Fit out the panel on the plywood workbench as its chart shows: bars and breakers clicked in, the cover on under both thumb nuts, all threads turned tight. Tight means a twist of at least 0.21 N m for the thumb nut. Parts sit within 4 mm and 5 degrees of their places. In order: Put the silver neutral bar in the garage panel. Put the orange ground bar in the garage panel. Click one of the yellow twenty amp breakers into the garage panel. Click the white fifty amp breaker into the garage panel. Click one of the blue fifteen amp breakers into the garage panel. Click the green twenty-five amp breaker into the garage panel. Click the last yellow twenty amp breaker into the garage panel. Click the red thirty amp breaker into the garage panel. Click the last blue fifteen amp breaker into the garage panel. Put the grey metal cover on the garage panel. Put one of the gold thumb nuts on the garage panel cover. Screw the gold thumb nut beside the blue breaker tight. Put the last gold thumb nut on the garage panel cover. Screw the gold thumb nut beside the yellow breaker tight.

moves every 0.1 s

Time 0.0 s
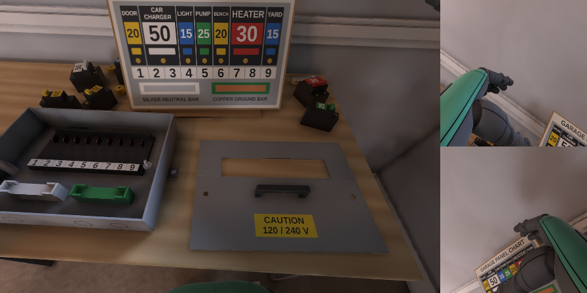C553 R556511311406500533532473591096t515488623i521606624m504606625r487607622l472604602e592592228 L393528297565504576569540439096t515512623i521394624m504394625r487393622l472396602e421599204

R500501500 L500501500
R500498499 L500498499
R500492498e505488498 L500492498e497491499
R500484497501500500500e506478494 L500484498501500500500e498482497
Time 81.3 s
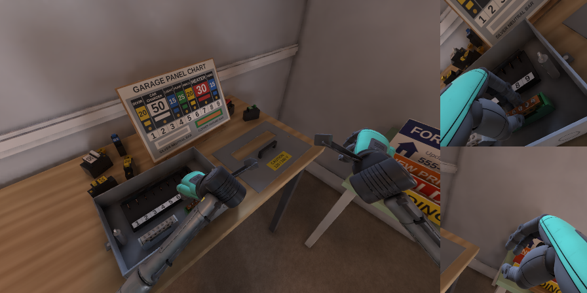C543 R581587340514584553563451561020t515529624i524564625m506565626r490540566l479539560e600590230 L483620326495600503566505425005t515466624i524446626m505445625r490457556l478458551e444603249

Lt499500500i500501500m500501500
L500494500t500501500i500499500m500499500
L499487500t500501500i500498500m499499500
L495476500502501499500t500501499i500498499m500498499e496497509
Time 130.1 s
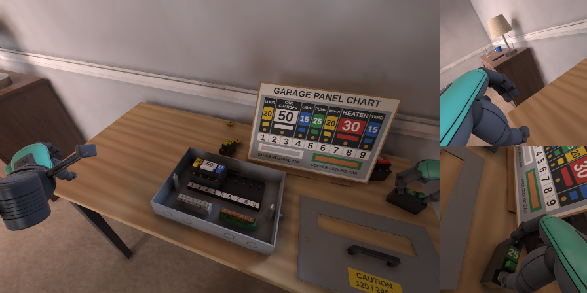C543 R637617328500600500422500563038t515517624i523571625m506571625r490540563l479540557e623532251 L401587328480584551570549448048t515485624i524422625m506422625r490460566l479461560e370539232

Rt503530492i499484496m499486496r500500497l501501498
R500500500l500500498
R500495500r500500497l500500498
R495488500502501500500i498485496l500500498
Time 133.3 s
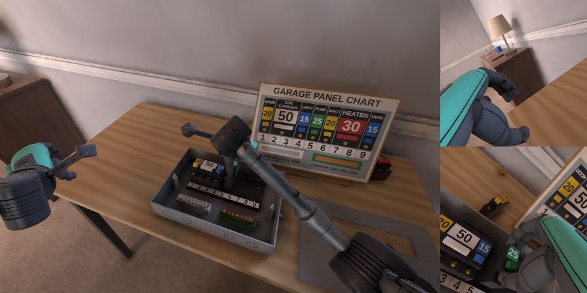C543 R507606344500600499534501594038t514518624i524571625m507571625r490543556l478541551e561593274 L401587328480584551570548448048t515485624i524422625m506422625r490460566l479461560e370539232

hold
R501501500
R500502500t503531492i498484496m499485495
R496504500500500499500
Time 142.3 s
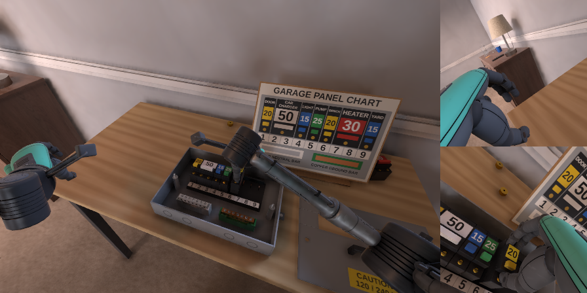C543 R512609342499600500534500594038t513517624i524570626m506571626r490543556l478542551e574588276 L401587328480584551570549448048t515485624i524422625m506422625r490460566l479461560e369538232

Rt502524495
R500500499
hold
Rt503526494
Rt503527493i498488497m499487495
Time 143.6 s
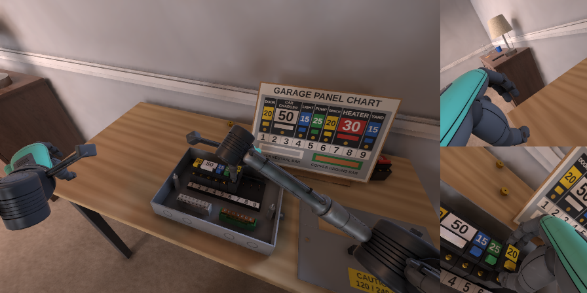C543 R511610343501600499536501593038t514517624i524570625m506570625r490543556l478542551e572588277 L401587328480584551570548448048t515485624i524422625m506422625r490460566l479461560e370538232

R500509499
R500510499
R500512500t503527494i498488497
R500515500t503526494m499488495
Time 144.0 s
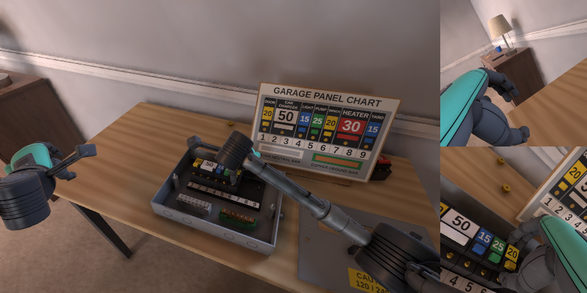C543 R510614343500600499536500593038t514517624i525570625m506570626r490543556l478542551e572589276 L401587328480584551570548448048t515485624i524422625m506422625r490460566l479461560e370538232

R501517500500500500500t503526494m499488496
R501522500t503527494i498487497m500487496
R501524500t504532492i498485496m500485495e504502497
Rt505537489i498482494m499483493
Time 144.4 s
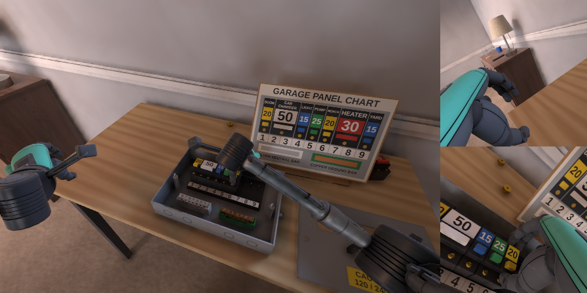C543 R510614344499600500536500593038t513516624i524569625m506570625r490543556l478542551e572589277 L401587329480584551570549448048t515485624i524422625m506422625r490460566l479461560e369539233

Rt505538488m499482493
Rt505540487i498480494m499481493
R501518499t506542487m500481493
R501511499
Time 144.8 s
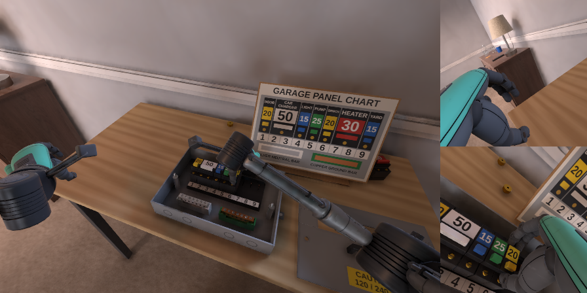C543 R510614344499600500536501593038t513516624i524569625m506569625r490543556l478542551e572589277 L401587328480584551570549448048t515485624i524422625m506422625r490460566l479461560e369539233

R501504499t505540488
R501499499t504536490i497483495m499483494r500501499
R501497499t503533492i497484496m499485495
Rt503529493i498486496m499486495
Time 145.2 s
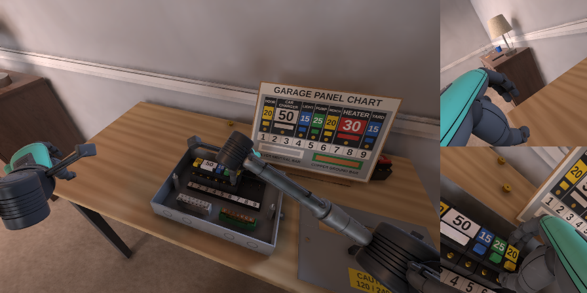C543 R510614342500600499536501593038t514517624i524569625m507570625r490543556l478542551e572589276 L401587328480584551570548447048t515485624i524422625m506422625r490460566l479461560e370538231

Rt502526495i498487497m499487496
Rt502522495i498488497m499489496
Rt501520496i498489497
Rt501513498i499493499m499493498
R500499500t500503500i500498500m500498500
R500498500t500499500i500501500m500501500
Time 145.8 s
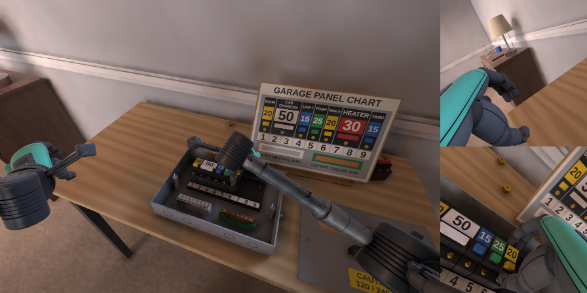C543 R510614342501600499536500593040t514515625i524570626m507570626r490543556l478542551e572588276 L401587328480584551570548448048t515485624i524422625m506422625r490460566l479461560e370538231

R501493499i500501500m500501500
R501486499503500501500t500499500i500502500m500502500
R501480498510500504500t500498500i500503500m500502500
R501477496517500507500t500495500i500507500m500508500r500499502l500499501
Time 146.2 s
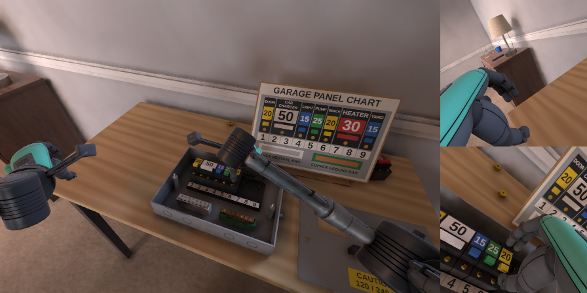C543 R511608343499600505536496593044t514513625i524573626m507573626r490543556l478542551e573588276 L401587328480584551570548448048t515485624i524422625m506422625r490460566l479461560e370538232

R501477495521500508500t500493499i500512499m500512499r500496503l500499504
R501480496520500507500t501489499i500515499m500515499r500499505l500499503
R500487497515500506500t501491500i500513500m499513500r500499503l501499505e515499491
R500493498510500504500m499508500r500501505
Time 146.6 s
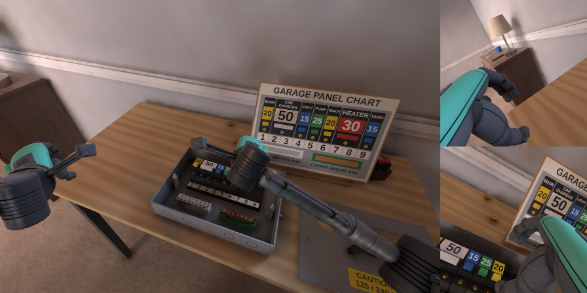C543 R511600342489595531538476589071t515503624i524589625m507589625r490541560l478540555e580589271 L401587328480584551570549448048t515485624i524422625m506422625r490460566l479461560e369538232

Rl501499504
R500500500i499501500
Rt500501500r500500502
R500501500
Rr500499501
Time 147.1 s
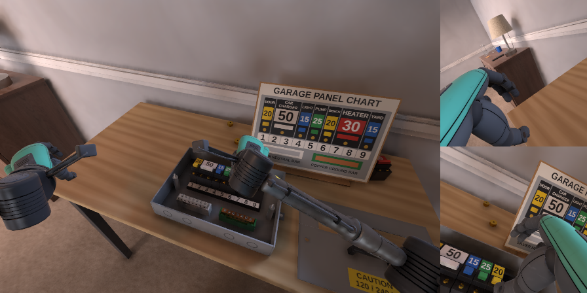C543 R511599342487593534538473588076t515501624i523592626m506592625r490540566l479539559e582589270 L401587328480584551570549448048t515485624i524422625m506422625r490460566l479461560e370539232

Rr500499501
hold
R500502500
hold
R500502500
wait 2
B500499501
B498493506
R501501500 B495482514
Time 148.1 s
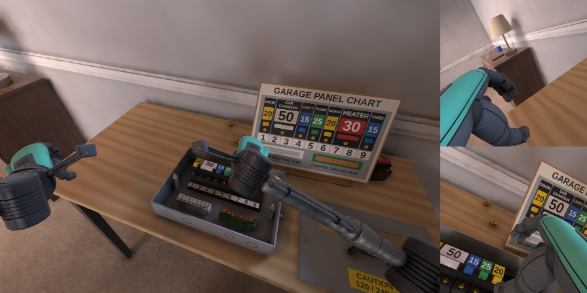C543 R511599342488593534538473588076t515501624i523592626m506592625r490540566l479539559e582589270 L401587328480584551570548448048t515485624i524422625m506422625r490460566l479461560e370539232

B491470523
B488460531
B487453536
B486450539
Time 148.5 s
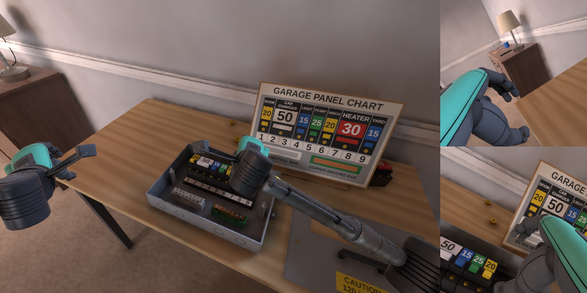C543 R511599342488593534538473588076t515501624i523592626m506592625r490540566l479539559e582589270 L401587328480584551570548448048t515485624i524422625m506422625r490460566l479461560e370539232

B487450539
B487454537
B489460531
B491469524
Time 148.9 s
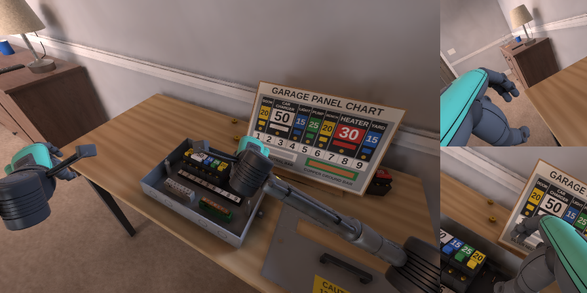C543 R511599342487593534538473588076t515501624i523592626m506592625r490540566l479539559e581589270 L400587328480584551570549448048t515485624i524422625m506422625r490460566l479461560e369539232

B495480516
hold
hold
hold
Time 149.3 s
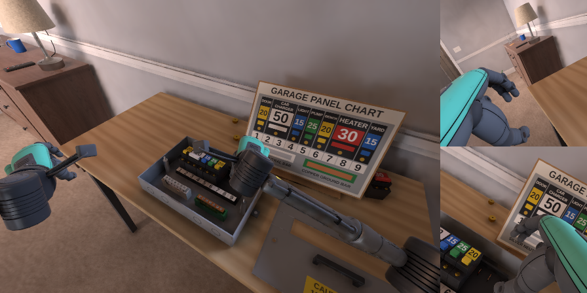C543 R511599342487593534538473588076t515501624i523592626m506592625r490540566l479539559e581589270 L401587328480584551570549448048t515485624i524422625m506422625r490460566l479461560e369539232

hold
hold
hold
hold
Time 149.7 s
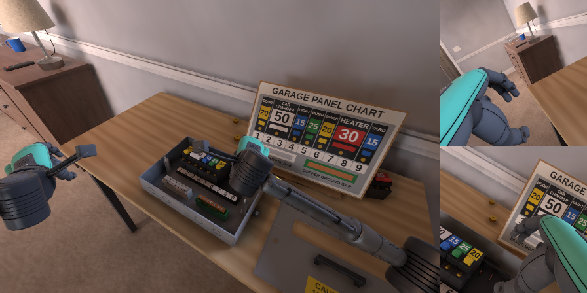C543 R511599342487593534538473588076t515501624i523592626m506592625r490540566l479539559e582589270 L401587328480584551570549448048t515485624i524422625m506422625r490460566l479461560e369539232

hold
hold
R500498500e495502496 L500498500
R500490500e486505487 L501490499e500494496
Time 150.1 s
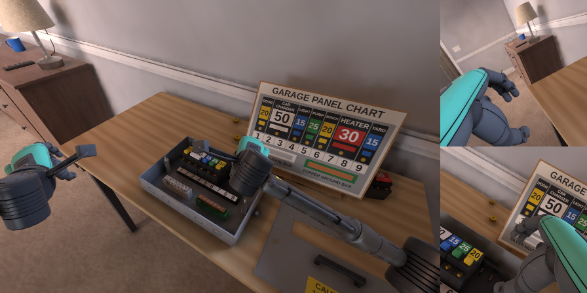C543 R511599342488593534538473588076t515501624i523592626m506592625r490540566l479539559e582590270 L401587328480584551570548448048t515485624i524422625m506422625r490460566l479461560e370539232

R500481500501500500500e479502480 L501481499501500500500e501487495
R500474499e476497478 L500475498e501483494
R500472499e476492480 L499471500e501480495
R501475499e478489483 L500476500e501481496
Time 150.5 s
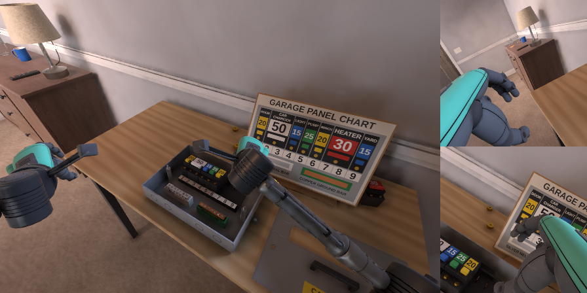C541 R510597345487593535538472588076t515501624i523592626m506592625r490540566l479539559e573598265 L401586331480583551570549448048t515485624i524422625m506422625r490460566l479461560e370541233

R501479500e481487485 L500479501e501482497
R501482501e481487485 L500482501e501483497
R500483501e478487483 L500482500e501484497
R500486500e477487480 L500486500e502486497
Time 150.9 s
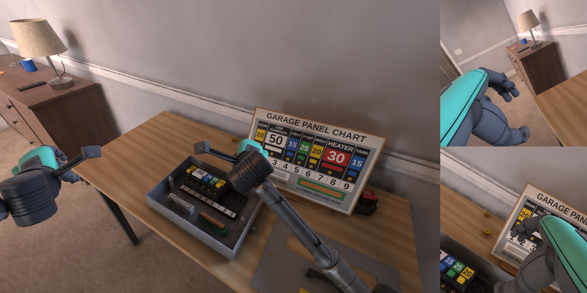C540 R510599348487593534538472588076t515501624i523592626m506592625r490540566l479539559e565603260 L400587334480583551570549448048t515485624i524422625m506422625r490460566l479461560e370544234

Re477492480 L500493500499500500500e502493498
Le501498499
hold
L500501501
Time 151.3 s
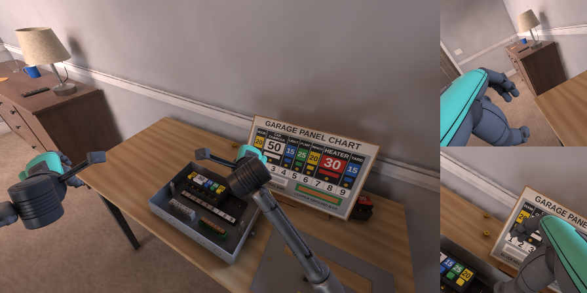C539 R510602349487593534538472588076t515501624i523592626m506592625r490540566l479539559e559606256 L400590335480584550570548447048t515485624i524422625m506422625r490460566l479461560e370548236

hold
hold
R500496499
R500493499e501497509
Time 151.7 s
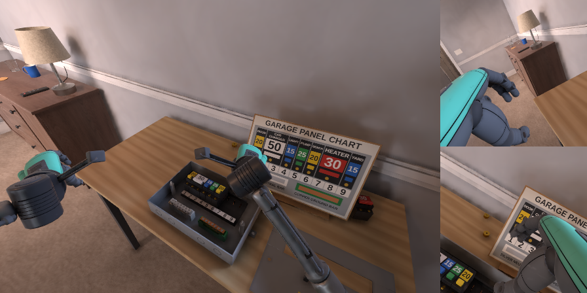C539 R510601349487593535538472588076t515501624i523592626m506592625r490540566l479539559e559605256 L400590335480584550570548447048t515485624i524422625m506422625r490460566l479461560e370548235

R500491500e504495513
R500492501e505494513
Re502495509
hold
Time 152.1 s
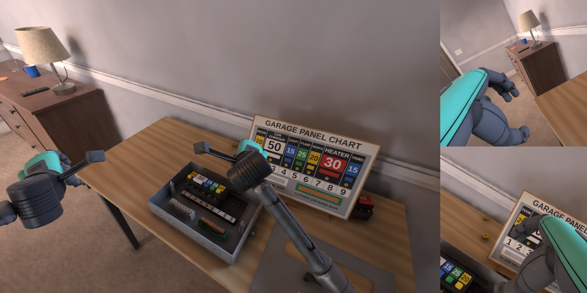C539 R510598349487593535538472588076t515501624i523592626m506592625r490540566l479539559e561604259 L400590335480584551570548447048t515485624i524422625m506422625r490460566l479461560e370548235

R500501499
hold
hold
hold
L500501500
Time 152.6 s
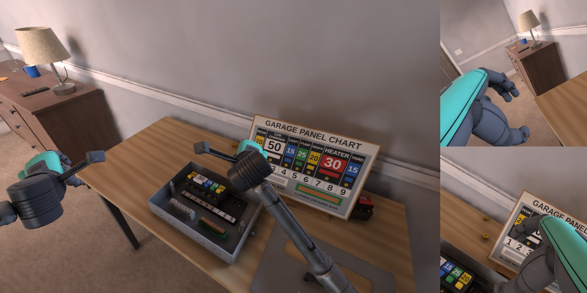C539 R510598349487593535538472588076t515501624i523592626m506592625r490540566l479539559e561604259 L400590335480584550570548447048t515485624i524422625m506422625r490460566l479461560e370548235

R500505500e492505499 L500505500e500505499
R500512500499500500500e486514495 L500512500e500513499
R500521500e482524493 L500521500e500521499
R500526501e483528492 L500526500e499525500
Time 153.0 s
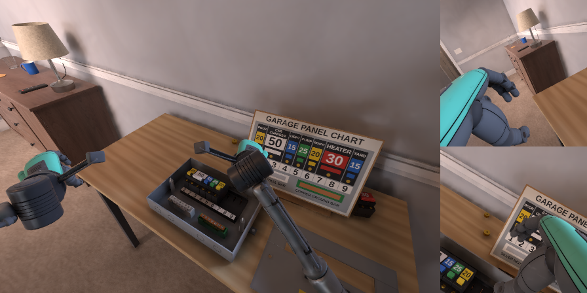C540 R510599348487593534538473589076t515501624i523592626m506592625r490540566l479539559e557604256 L400590334480584550570548447048t515485624i524422625m506422625r490460566l479461560e371548234

R500529500e484529491 L500529501e500527500
R500526500e486527494 L500526501e499524501
R500525500e488526496 L500525500e499522501
R500523500e489525498 L500523499e499520501
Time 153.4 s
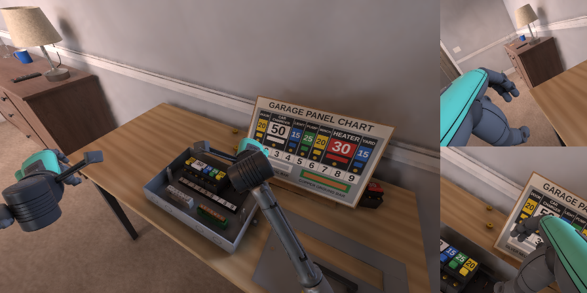C542 R510599345487593534538473589076t515501624i523592626m506592625r490540566l479539559e553605249 L400591331480584550570548447048t515485624i524422625m506422625r490460566l479461560e371548231

R500523500e489525498 L500523500e499519501
R500523500e489525499 L500522500e498518502
R500524500e489526498 L500524500e498519502
R500523500e488525498 L501524500e498519502
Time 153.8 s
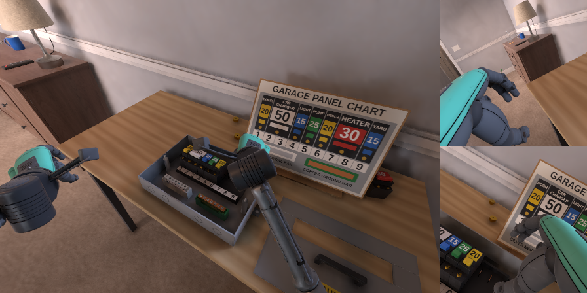C544 R511598341487593534538473589076t515501624i523592626m506592625r490540566l479539559e549605244 L401590327480584550570548447048t515485624i524422625m506422625r490460566l479461560e370546228

R501523500500501500500e487525498 L500523500e498517503
R500522500e485525497 L500522500e498516503
R501520500e484525498 L500520500e498513503
R500513500e482522500 L500513500e497508503
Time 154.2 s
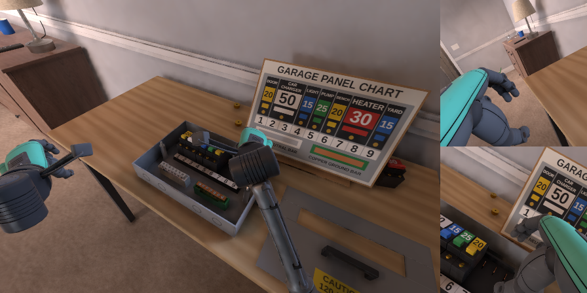C546 R511595337487593534538473588076t515501624i523592626m506592625r490540566l479539559e544605238 L401587323480584550570548447048t515485624i524422625m506422625r490460566l479461560e370542225

R500505499501500500500e484512499
R500500499e489503498
L500499499
hold
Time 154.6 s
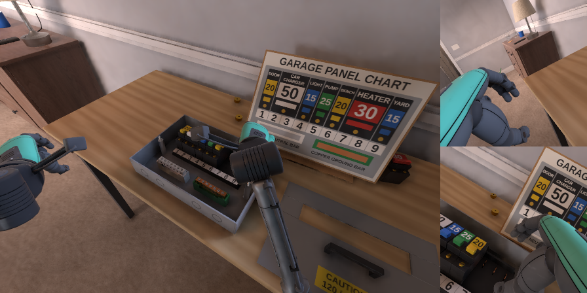C547 R511592336487593535538473588076t515501624i523592626m506592625r490540566l479539559e540605236 L401584322480584551570548448048t515485624i524422625m506422625r490460566l479461560e369540225

hold
hold
R500500501e507498507 L501500500
R499492500e523492516 L501492500501500500500e500495497
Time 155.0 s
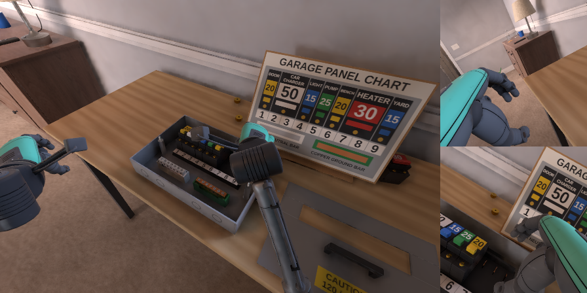C547 R511592336487593534538473588076t515501624i523592626m506592625r490540566l479539559e541606236 L401585322480584551570548447048t515485624i524422625m506422625r490460566l479461560e370541224

R500482499501500500500e538481524 L501482499e501490495
R500475499e542471528 L500475499e502486493
R500473499e541465530 L500472499e502486493
R500475500e535463527 L500475500e503489494
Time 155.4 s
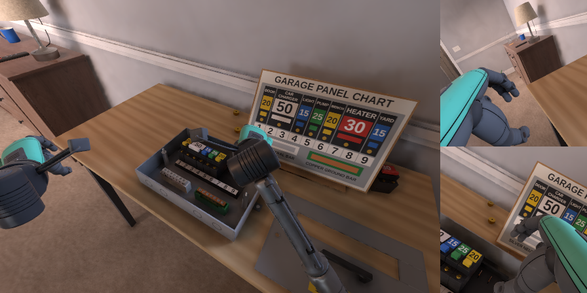C544 R511592340488593536539471588076t515501624i523592626m506592625r490540566l479539559e556606251 L401583326480583551570549448048t515485624i524422625m506422625r490460566l479461560e370546226

R500479500e523466517 L500479501e504493494
R500483501e510471505 L500483501e505500493
R500489500499499500500e504475497 L500489500e508508490
Re502485496 L500497500e509516491
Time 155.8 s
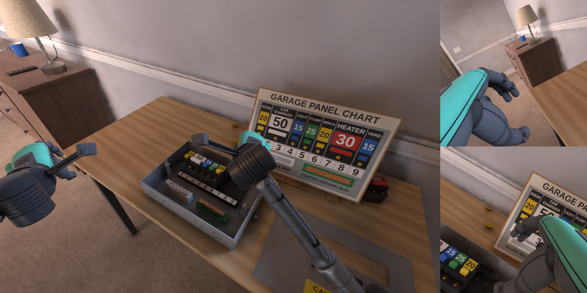C542 R511594344488593535538472588076t515501624i523592626m506592625r490540566l479539559e562603257 L401586329480584551570549448048t515485624i524422625m506422625r490460566l479461560e372555226

L500502500e506514494
L500504500499500500500
hold
L500500501
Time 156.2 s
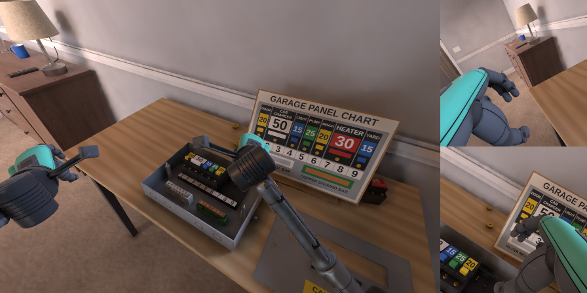C542 R511596344487593535538472588076t515501624i523592626m506592625r490540566l479539559e563603257 L401588330480584550570548447048t515485624i524422625m506422625r490460566l479461560e374561225

R500501500
B501503495
B505510483
R499501500 B510520466
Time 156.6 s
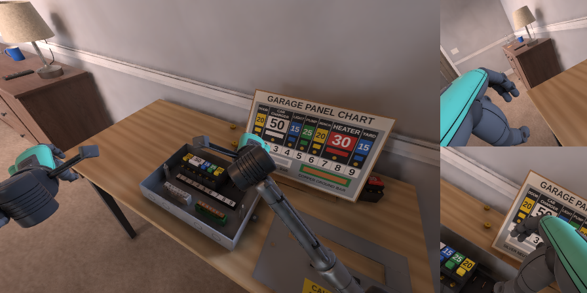C542 R510596345487593535538472588076t515501624i523592626m506592625r490540566l479539559e562603258 L400587330480584551570549448048t515485624i524422625m506422625r490460566l479461560e373561225

L497503502500500500500 B516530450
B520538438
B524544429
L499502501 B525546425
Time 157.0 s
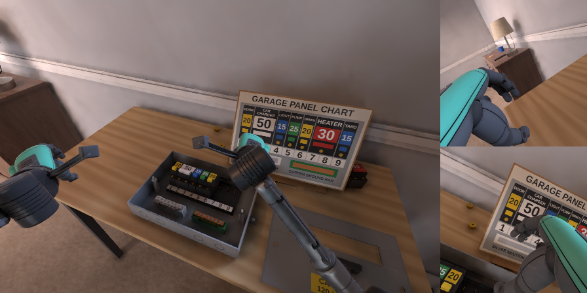C542 R511596344487593535538472588076t515501624i523592626m506592625r490540566l479539559e564603258 L400588330480584551570549448048t515485624i524422625m506422625r490460566l479461560e376561222

B525544425
B522540431
B519534441
B514527455
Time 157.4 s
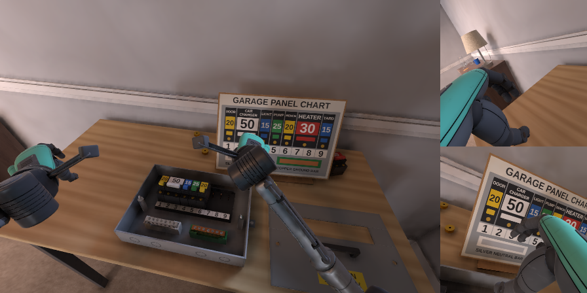C542 R511596344488593535538472588076t515501624i523592626m506592625r490540566l479539559e564603257 L401588330480584551570548448048t515485624i524422625m506422625r490460566l479461560e376561223

B509517472
hold
hold
hold
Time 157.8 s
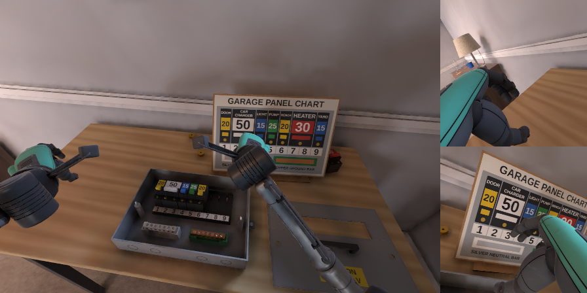C542 R511596344487593535538472588076t515501624i523592626m506592625r490540566l479539559e563603257 L400588330480584551570548448048t515485624i524422625m506422625r490460566l479461560e373561226

hold
hold
hold
hold
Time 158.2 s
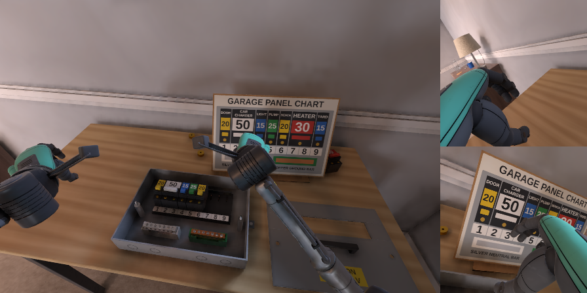C542 R511596344487593535538472588076t515501624i523592626m506592625r490540566l479539559e563603257 L401588330480584551570548448048t515485624i524422625m506422625r490460566l479461560e374561225

hold
R507501499
R513502500501499499500
R526503501501498498500
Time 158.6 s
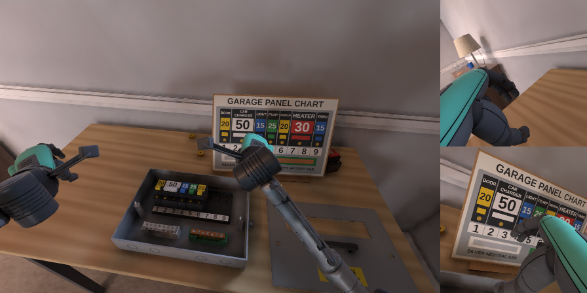C542 R514596344488593535537471588076t515501624i523592626m506592625r490540566l479539559e564603256 L400588330480584551570548448048t515485624i524422625m506422625r490460566l479461560e374561226

R538504501502497498500
R551505501502496498500
R559506502502496497500e548490477
R564506503501496496500
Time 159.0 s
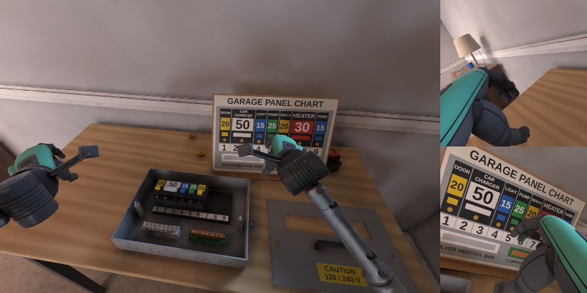C542 R535598345489592537531468589076t515501624i523592626m506592625r490540566l479539559e579601248 L400588330480584551570548448048t515485624i524422625m506422625r490460566l479461560e373561226

R564506505501495496500
R563506506501495496500
R563506506501495496500
R564506507500495495500
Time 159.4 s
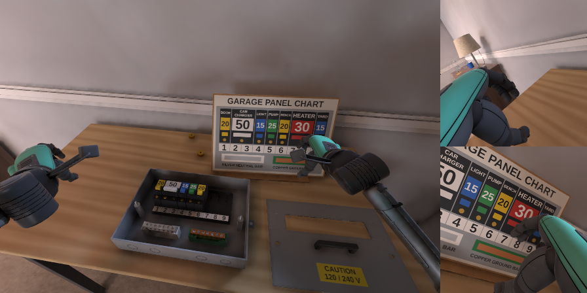C542 R560600347491593537523466591076t515501624i523592626m506592625r490540566l479539559e597593238 L400588330480584551570548448048t515485624i524422625m506422625r490460566l479461560e373561226

R564506508499494495500e536469483
R563506510499494496500e533467488
R562507512498494497500
R561509516495493497500
